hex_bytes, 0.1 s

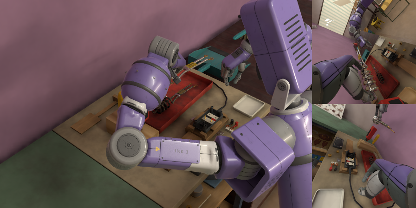R 315 964 1294, 0 100 -1, -94 0 -35, 9, tips 15 30 124, 15 63 125, 6 44 75, -10 41 66. L 48 789 1078, -35 88 32, -70 -2 -72, 47, tips 16 -5 124, 16 -88 125, 6 -45 63, -10 -43 56. Base. Camera 1926, 1 64 77, 100 -2 0

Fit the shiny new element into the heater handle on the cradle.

800800800800800800E70800800800800800800800800800800800800800800800800800800AC78008008008008008008008008008008008007AE7E5838
